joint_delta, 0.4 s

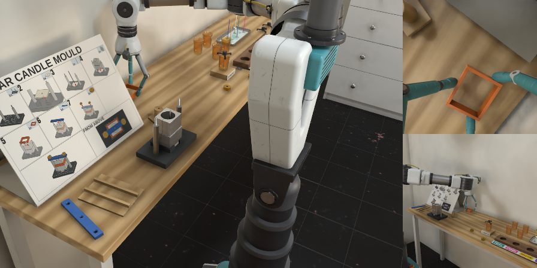R joints 83 45 -86 78 -97 85 -151, 608 -236 37, 0 0 -100, 100 7 0, 68, tips 0 -28 200, 40 24 200, -40 24 200. Torso joints 326. Base. Camera -131 678 718, 36 -72 -59, -87 -49 6

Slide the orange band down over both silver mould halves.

R532576513652526536584485t500507498i489494498m511494498 T504
